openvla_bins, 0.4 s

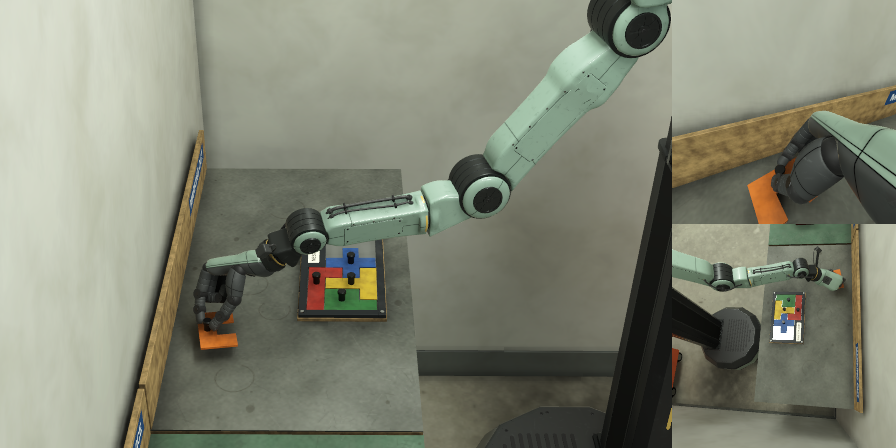R -248 182 2001, -37 93 4, -80 -34 49, 4, tips 19 38 148, 22 70 150, 8 53 77, -13 50 68. Camera 1344, 0 -82 -57

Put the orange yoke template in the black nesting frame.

128 125 127 128 128 128 0 128 128 128 128 128 128 128 129 127 128 128 128
